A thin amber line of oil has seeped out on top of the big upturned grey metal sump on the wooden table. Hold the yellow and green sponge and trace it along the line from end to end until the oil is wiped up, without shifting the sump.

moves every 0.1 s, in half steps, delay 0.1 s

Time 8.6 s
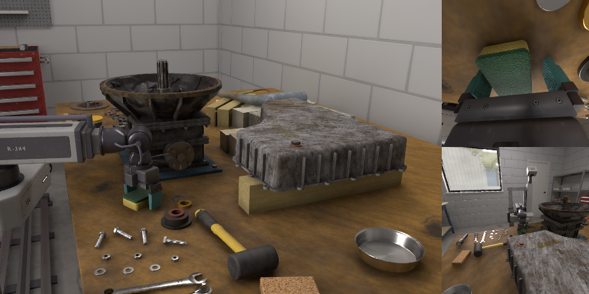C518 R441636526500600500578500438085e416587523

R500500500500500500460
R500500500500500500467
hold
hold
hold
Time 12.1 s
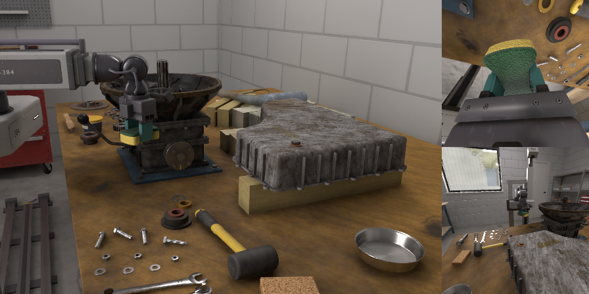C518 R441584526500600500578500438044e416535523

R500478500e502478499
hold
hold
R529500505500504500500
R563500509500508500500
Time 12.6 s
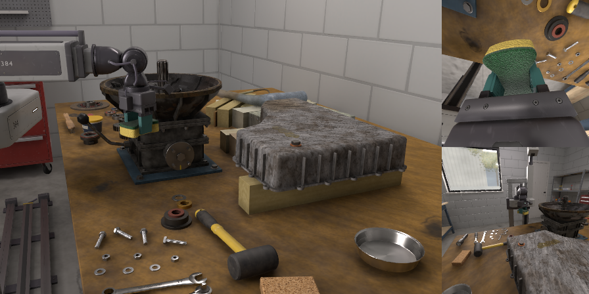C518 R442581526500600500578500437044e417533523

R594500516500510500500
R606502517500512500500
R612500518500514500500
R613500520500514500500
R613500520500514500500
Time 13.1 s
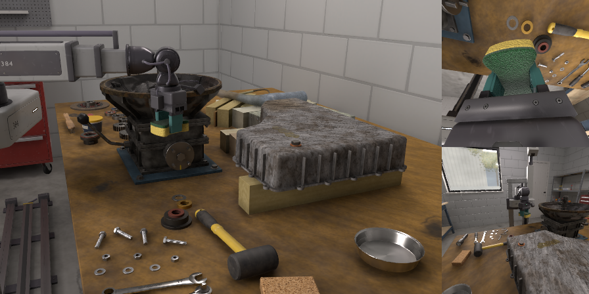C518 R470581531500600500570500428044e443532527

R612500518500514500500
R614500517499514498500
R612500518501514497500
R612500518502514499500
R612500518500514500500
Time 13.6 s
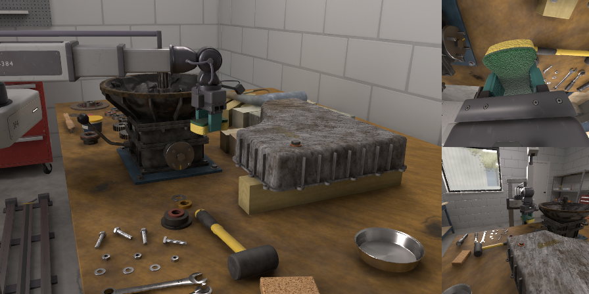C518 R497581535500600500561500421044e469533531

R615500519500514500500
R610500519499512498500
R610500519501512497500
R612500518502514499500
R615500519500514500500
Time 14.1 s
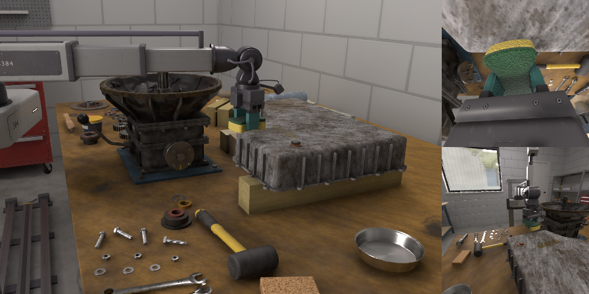C518 R522581539500600500552500415044e497533535

R612500518500514500500
R612500518499514498500
R609500518501514497500
R596500516500512500500
R575500513500508500500
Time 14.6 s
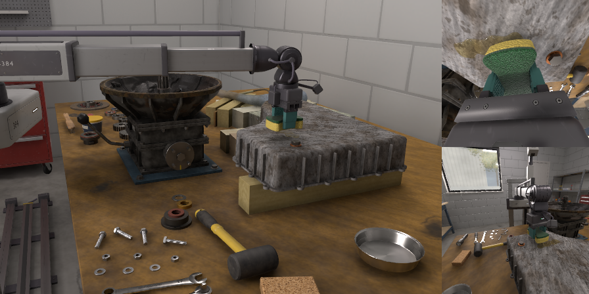C518 R548581543500600500542500409044e523533540

R543500508
hold
hold
hold
R500500500
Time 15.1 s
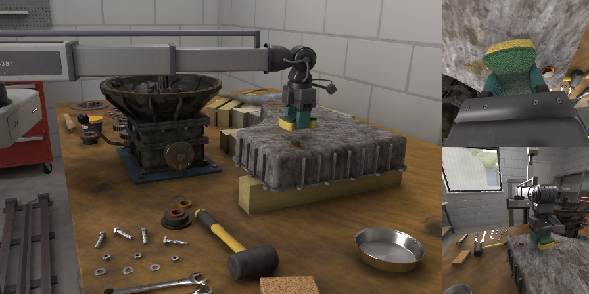C518 R554581544500600500541500409044e529533541

hold
R500510500e499510498
R500526500e499526498
R500540500e499540498
R500542500e499542498
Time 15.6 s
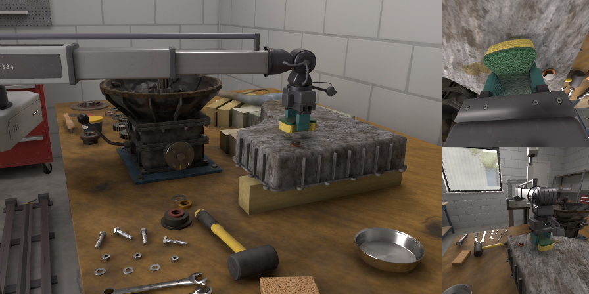C518 R554585544500600500541500409044e529537541

R500532500e499532498
hold
hold
hold
hold
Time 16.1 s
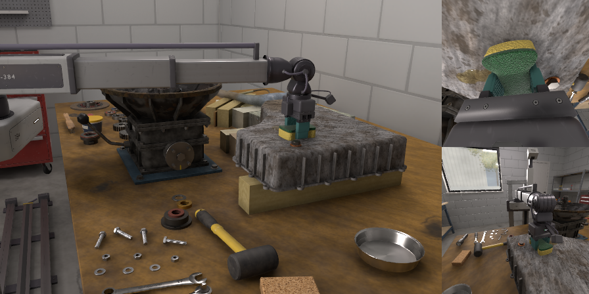C518 R553589544500600500541500409044e529541541

hold
R499500503
R497500507
R495500510
R494500513
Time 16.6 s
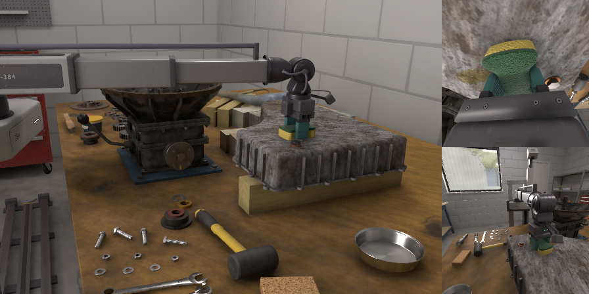C518 R553589545500600500541500409044e528541541

R494500513
R494500513
R494500513
R494500513
R494500513
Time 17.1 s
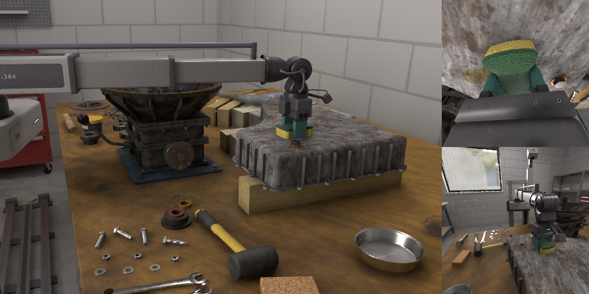C518 R552589548500600500541500409044e527541544

R494500513
R493500514
R493500514
R493500514
R494500513
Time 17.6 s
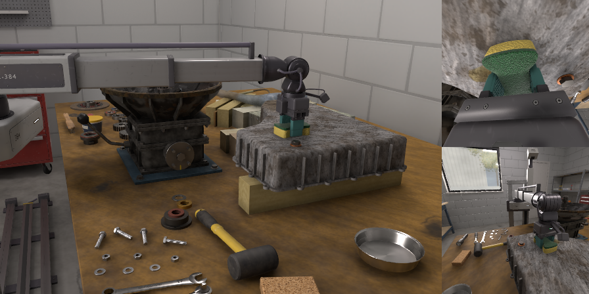C518 R550589551500600500541500409044e526541546

R494500513
R494500513
R494500513
R494500513
R494500513
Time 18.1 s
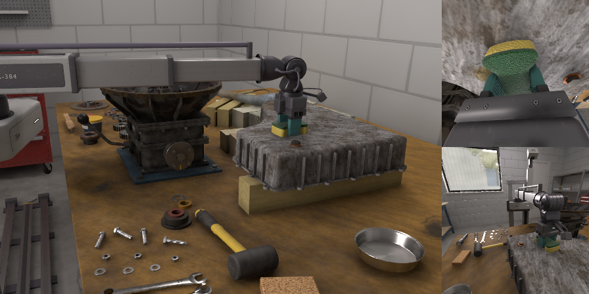C518 R549589553500600500541500409044e524541549

R494500513
R493500514
R493500514
R495500515
R495500515
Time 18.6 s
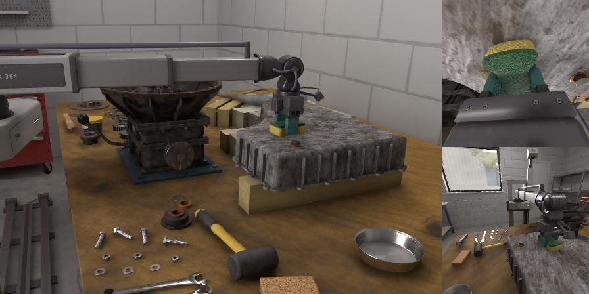C518 R547589556500600500541500409044e523541551

R495500515
R494500513
R494500513
R494500513
R495500515
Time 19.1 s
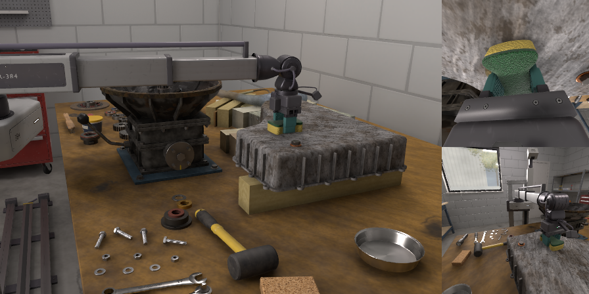C518 R546589559500600500541500409044e522541554

R495500515
R494500513
R494500513
R494500513
R494500513
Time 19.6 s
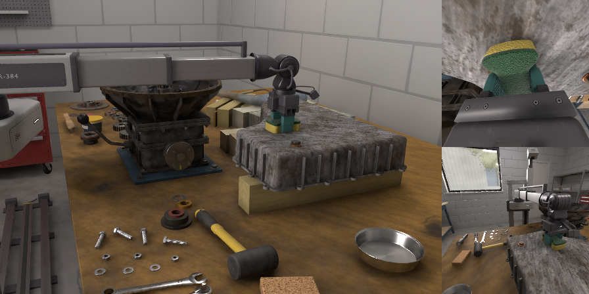C518 R545589562500600500541500409044e521541556

R494500513
R495500515
R495500515
R494500513
R496500512
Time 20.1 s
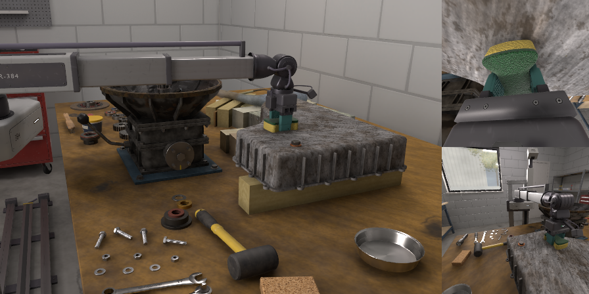C518 R544589565500600500541500409044e520541559

R495500510
R495500510
R497500509
R497500509
R497500509
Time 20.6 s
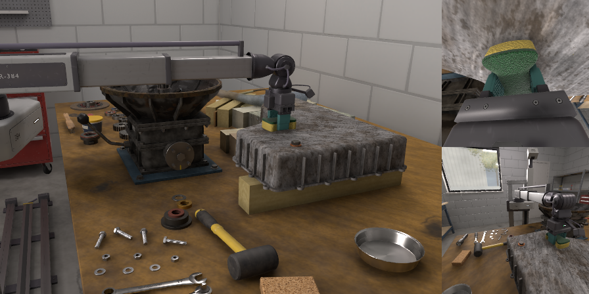C518 R543589567500600500541500409044e519541561

R497500509
R497500509
R497500509
R497500509
R497500509
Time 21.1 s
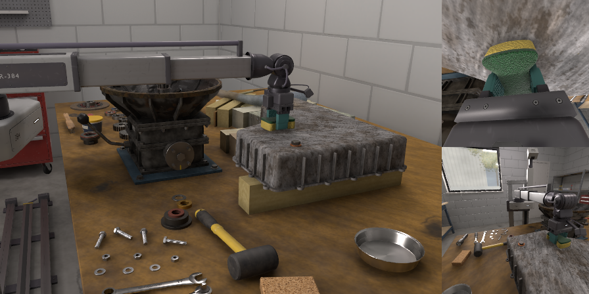C518 R542589568500600500541500409044e518541562

R497500509
R498500508
R498500508
R498500508
R497500509
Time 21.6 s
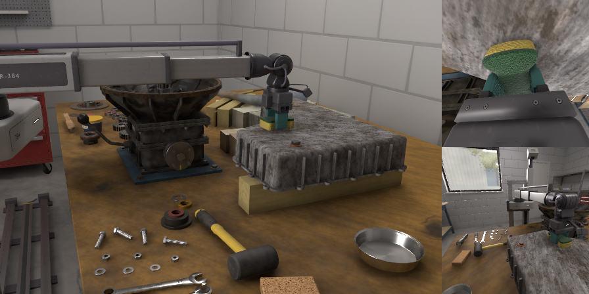C518 R541589570500600500541500409044e518541563

R497500509
R495500508
R495500508
R497500507
R498500508
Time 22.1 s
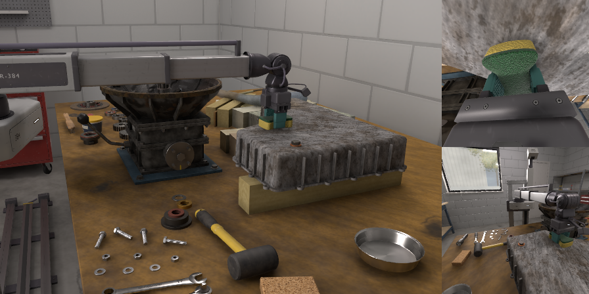C518 R541589572500600500541500409044e517541565

R498500508
R497500509
R497500509
hold
R499500506
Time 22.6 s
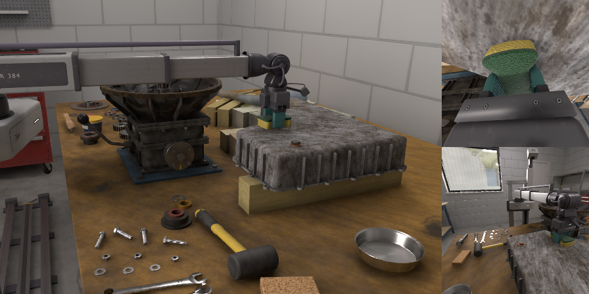C518 R540589573500600500541500409044e516541566

hold
hold
hold
hold
R499494503e498494501
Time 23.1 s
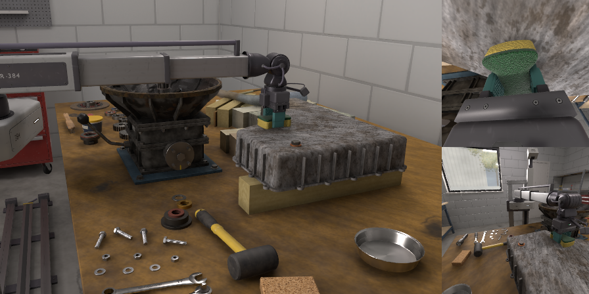C518 R540589573500600500541500409044e516541566

R499480503e498480501
R498466501e500466500
R500460500e499462498
R500470500e499472498
hold
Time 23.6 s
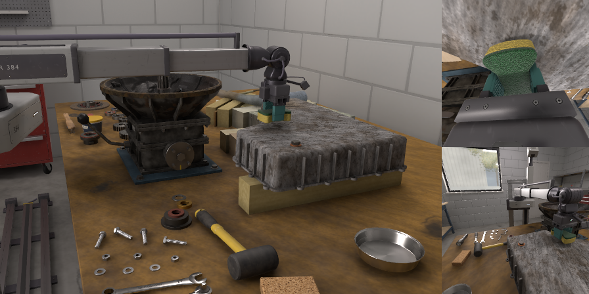C518 R540582574500600500541500409044e516534567

hold
R500502500
hold
hold
hold
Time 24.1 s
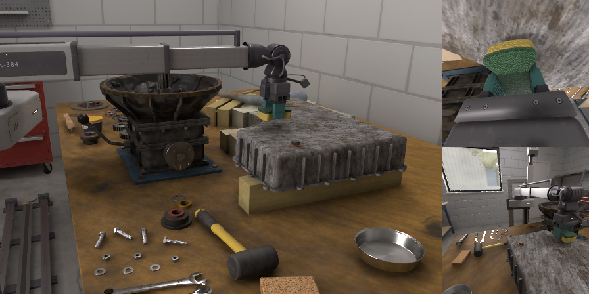C518 R540582574500600500541500409044e516534567

R471500485500498500500
R440500470500492500500
R410500456500488500500
R399500451500486500500
R393500448500486500500
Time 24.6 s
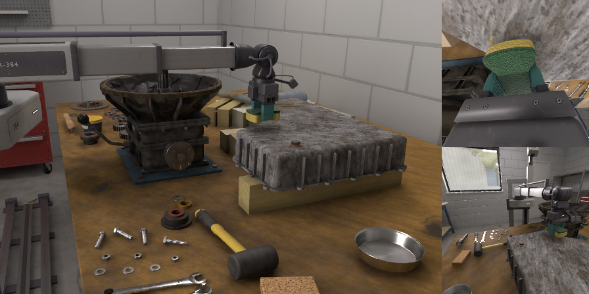C518 R525582567500600500547500412044e501534560

R390500448500486500500
R390500448500486500500
R391500446500484500500
R390500448499484503500
R391500446499486503500
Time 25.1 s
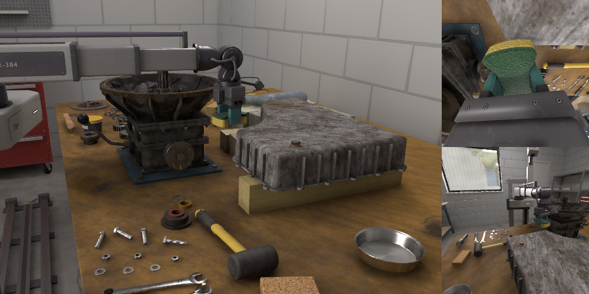C518 R498582554501600500558500419044e474534547

R393500448498486501500
R391500446500486500500
R390500448500484500500
R390500448500484500500
R390500448498484501500
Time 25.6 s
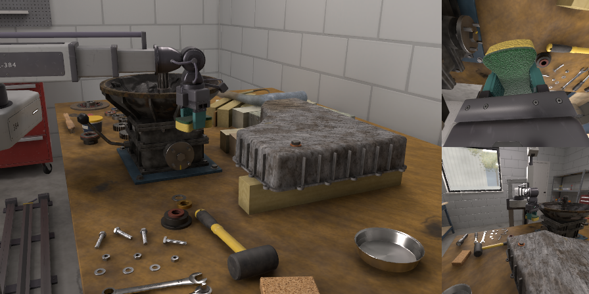C518 R472582541501600500568500426044e447534535

R390500448498486501500
R391500446499486503500
R394500447501486502500
R409500454500488500500
R428500466500490500500
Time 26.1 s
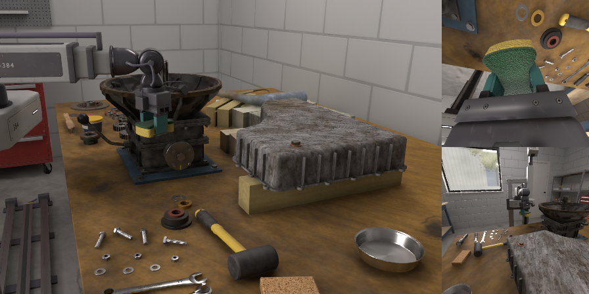C518 R446582528500600501576500435044e421534524

R458500479
hold
R499500498498500501500
hold
hold
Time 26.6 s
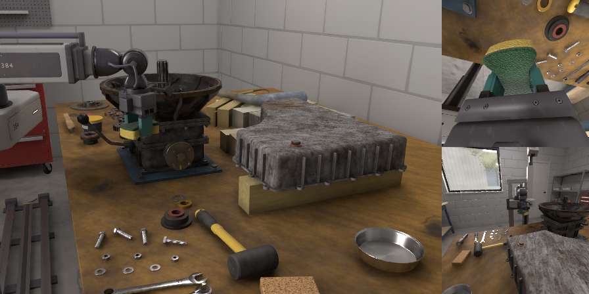C518 R441582526500600500578500437044e416534523

R529500515500504500500
R560500530500508500500
R590500544500512500500
R602500551500514500500
R609500554500514500500
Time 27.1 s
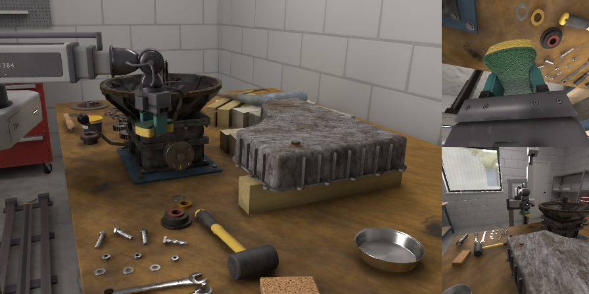C518 R455582533500600500573500432044e431534529

R611500557500514500500
R610500555502516499500
R607500555502516499500
R608500556502516499500
R609500558500514500500
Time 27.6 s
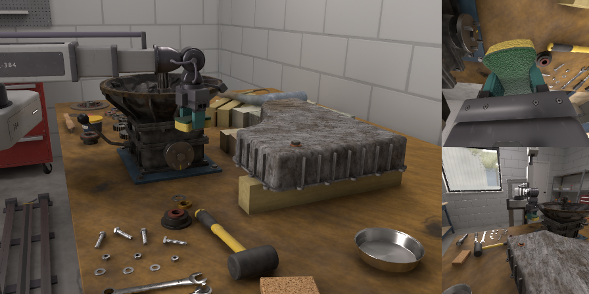C518 R482582547499600500564500423044e458534541

R609500558500514500500
R606500557499514498500
R606500557501516497500
R607500559502516499500
R606500560502514499500
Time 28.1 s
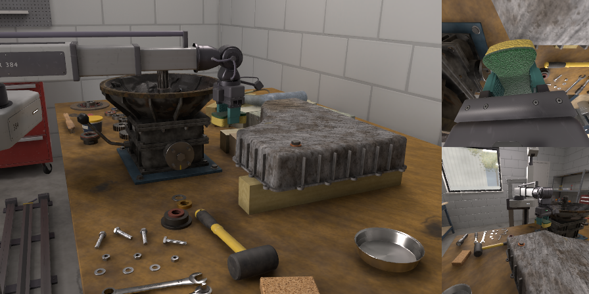C518 R511582562499600500552500415044e484534554

R606500560500514500500
R603500560500514500500
R602500558500514500500
R589500552501512497500
R570500543501510497500
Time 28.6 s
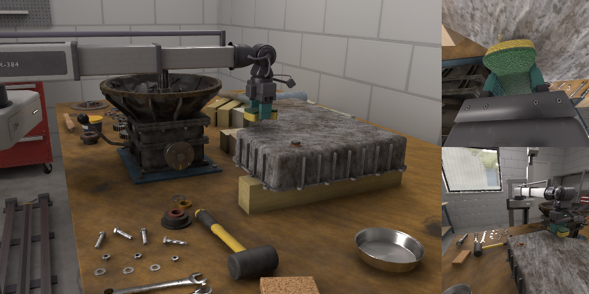C518 R535583576500600500542500409044e510534568

R540500524
hold
R502500499500502500500
R499500498
R500500500500500500500
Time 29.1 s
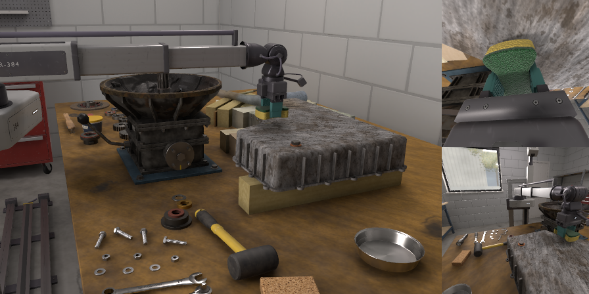C518 R538582578500600500540500408044e515534570

R500502500
R500514500e499514498
R500528500e499530498
R500540500e499540498
R500536500e499536498
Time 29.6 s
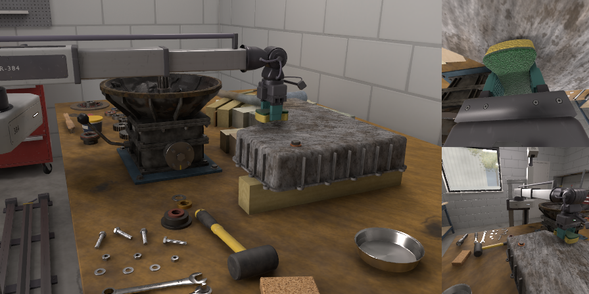C518 R538587578500600500540500409044e515538570

R500522500e500522500
hold
hold
hold
hold
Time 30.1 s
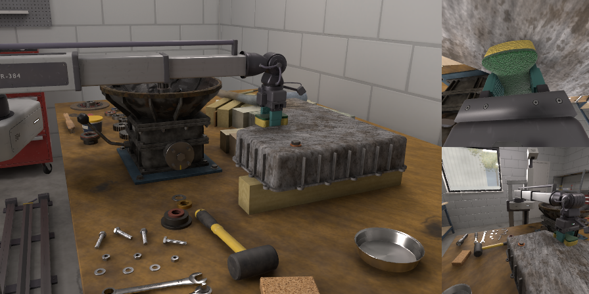C518 R538589578500600500540500409045e515541570

hold
R499500503
R497500507
R495500508
R495502508
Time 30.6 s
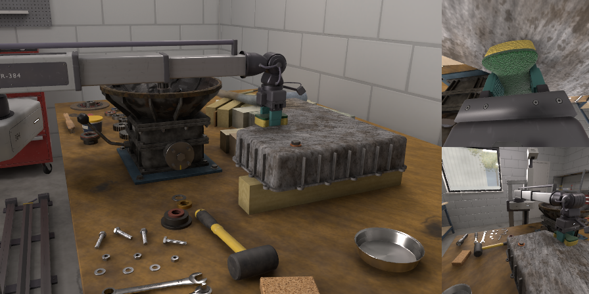C518 R538589579500600500540500409044e514541571

R497502509
R497500509
hold
hold
hold
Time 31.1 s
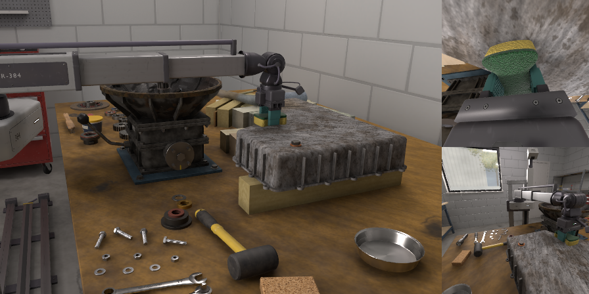C518 R537589580500600500540500409044e514541572

hold
R499498503
R499486503e500486500
R499470503e500470500
R500460500e500460500
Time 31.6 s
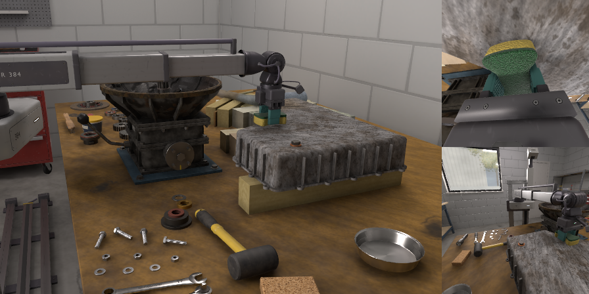C518 R537586580500600500540500409044e514538572

R500466500e500466500
R500482500e500482500
hold
hold
R496502498
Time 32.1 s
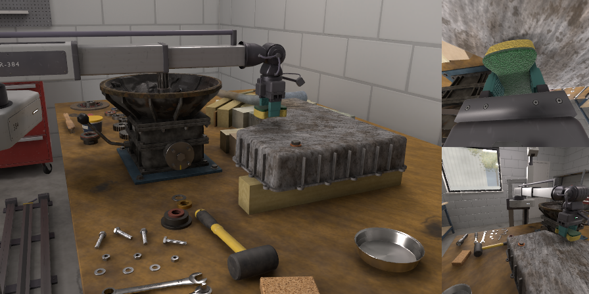C518 R537583580500600500540500409044e514534572

R474500481500496500500
R446500464500492500500
R419498445500488500500
R404500436500486500500
R397500433500486500500
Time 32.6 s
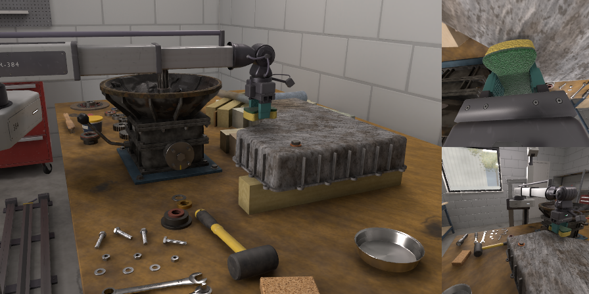C518 R524583571500600500547500412044e500534563

R395500434500486500500
R397500436500484500500
R397500436498484501500
R396500439499484503500
R393500438499486503500
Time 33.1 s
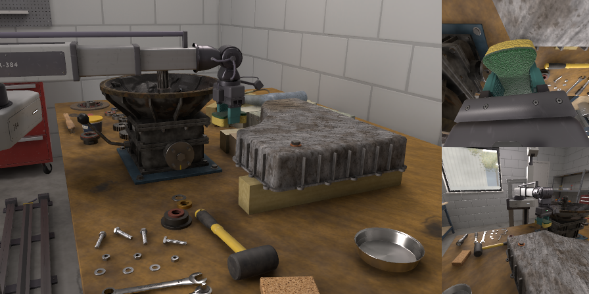C518 R498583555500600500558500418044e474534549

R392500439500486500500
R394500440500486500500
R394500443500484500500
R392500444498484501500
R389500443498484501500
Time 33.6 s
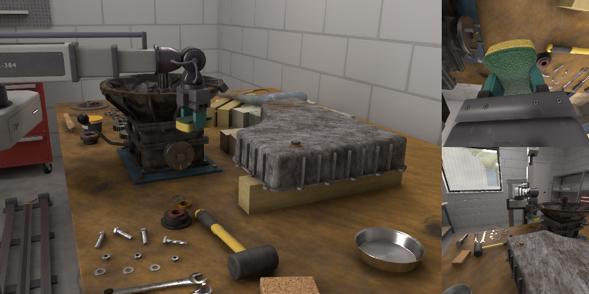C518 R472583541501600500568500427044e447534536

R390500445498486501500
R389500446500486500500
R393500448500486500500
R407500456501486502500
R427500464499490503500
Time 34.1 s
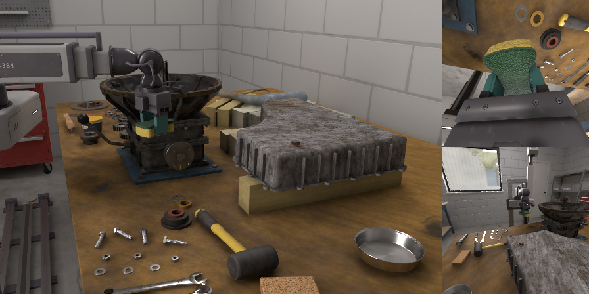C518 R444583527500600501577500436044e421534524

R459500481498494501500
R484500494
hold
hold
hold
